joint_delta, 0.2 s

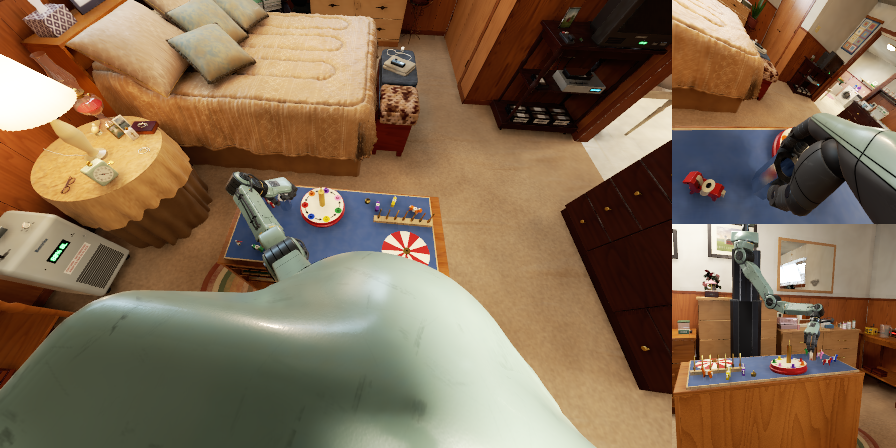R joints -57 34 56 -40 -88 87, 524 447 874, 5 -3 -100, 86 -50 6, 42, tips 19 25 148, 31 87 150, 8 86 150, -13 52 67. Torso joints 732. Base. Head 21 62. Camera 69 24 1696, 45 17 -88, 37 -93 0

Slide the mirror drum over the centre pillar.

R508491593500439440485t500512498i499494499m500494498r500500500 B500500500 E499500
